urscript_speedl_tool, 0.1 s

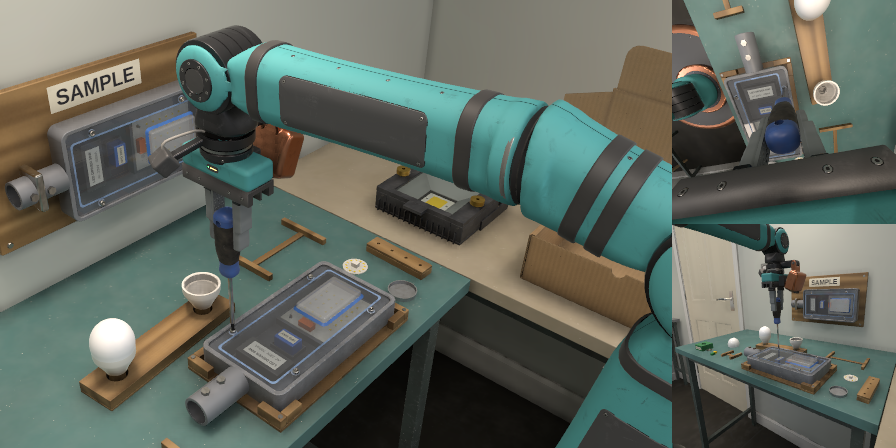R -110 538 780, 0 100 0, -80 0 60, 31. Camera 751, 3 55 83, 100 -5 0

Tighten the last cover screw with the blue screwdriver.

speedl(in_tool([0.000, 0.000, 0.000, -0.01, 0.00, 2.03]), a=5)
rq_move(204)
